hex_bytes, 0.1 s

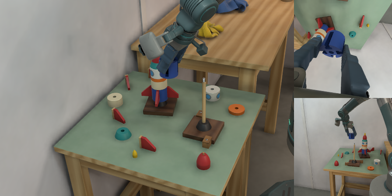R 8 561 1049, -40 87 30, -61 -1 -79, 57. Base. Camera 823, -4 54 84, 100 7 0

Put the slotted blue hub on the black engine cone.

8D07357828617FC8A6771800800800
